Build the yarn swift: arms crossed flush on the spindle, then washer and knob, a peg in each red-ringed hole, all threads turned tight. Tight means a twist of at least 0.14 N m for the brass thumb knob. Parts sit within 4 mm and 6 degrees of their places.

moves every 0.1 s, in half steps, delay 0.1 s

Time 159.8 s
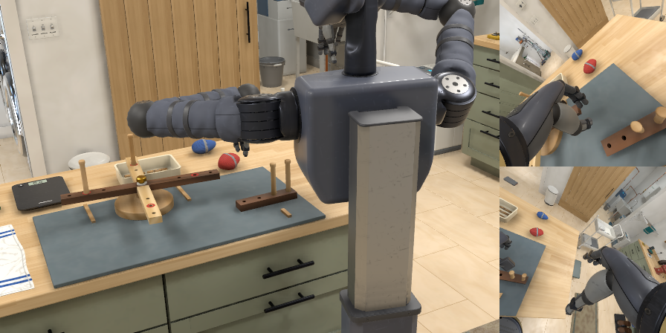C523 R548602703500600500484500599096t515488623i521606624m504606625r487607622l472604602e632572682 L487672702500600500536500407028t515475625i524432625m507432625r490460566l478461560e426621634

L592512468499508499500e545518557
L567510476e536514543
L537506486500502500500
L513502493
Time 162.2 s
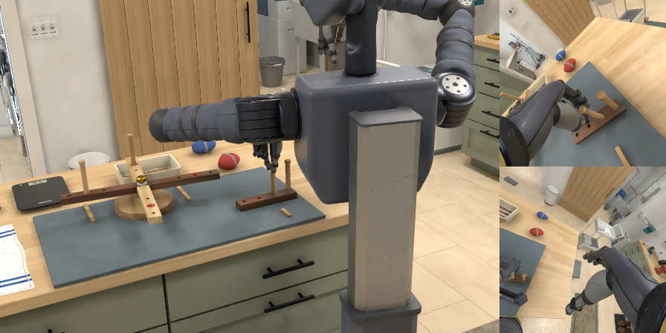C523 R549602703500600500484500599096t515488623i521606624m504606625r487607622l472604602e632572682 L506683696500600500531500405008t515465625i524442626m506442625r490460565l478461559e437630646

Lt501491497i499507497r500500497
Lr500500497l501499497
L500498500
L500482500r500500497
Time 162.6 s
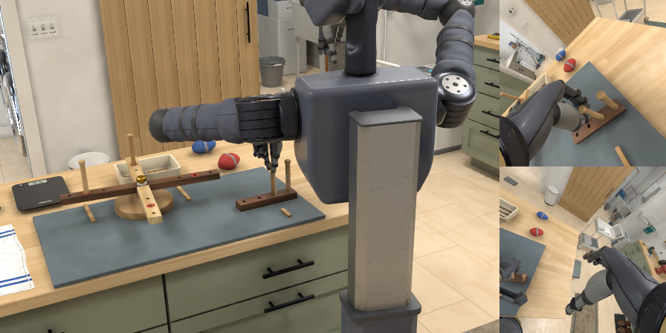C523 R549602703500600500484500599096t515488623i521606624m504606625r487607622l472604602e632572682 L506683696500600500531500405007t514465624i524443625m506443625r490460561l479461555e437630646

L497464497r500500497l500500498
L482458490l500500498
L462460481499504499500t502490497m500503499r500499497l500500498e464466463
L434466470500506500500i498507498l500499498
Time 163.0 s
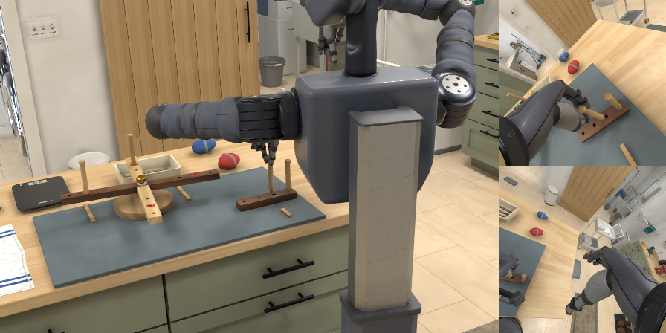C523 R549602703500600500484500599096t515488623i521606624m504606625r487607622l472604602e632572682 L503676695500600500531500405007t514465624i525443625m506443625r490460558l479460553e435627645

L411472458500508500500
L400474453500508500500r499499499
L397472450500508500500m500504498l500499499
L399472451500510500500i498508497r499498499
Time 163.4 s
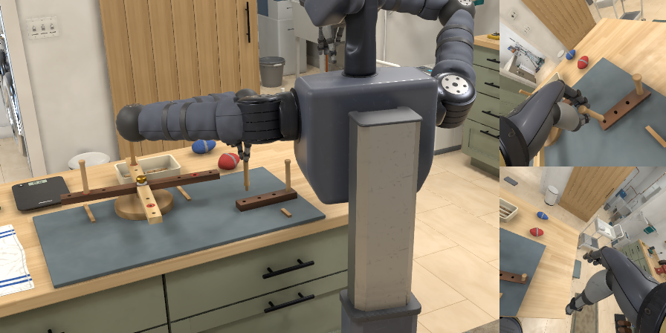C523 R548602703500600500484500599096t515488623i521606624m504606625r487607622l472604602e632573682 L483669686500600500525500403007t514465624i524443626m506443625r490459557l479459551e421620624

L399474454500510500500t502489497
L399474454500508500500
L399474454500508500500t502488497
L397478452500508500500i498508497
